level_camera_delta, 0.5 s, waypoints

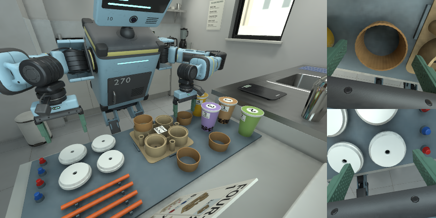R -320 307 391, 0 100 0, -84 0 -54, 94. L 112 376 664, 1 100 0, -85 1 -53, 104. Base. Camera 446, 0 48 88, 100 -1 0

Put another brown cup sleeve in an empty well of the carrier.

R500500500 L501527499500500500500 B500500500
